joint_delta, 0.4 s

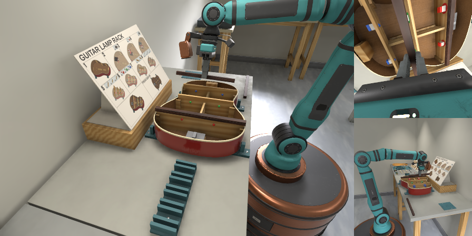R joints 8 -15 110 16 81 8, 519 -2 180, 12 27 -96, 29 91 29, 15. Camera 635 788 549, 0 -80 -60, -100 1 -2

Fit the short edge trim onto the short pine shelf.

R465491563531434511493
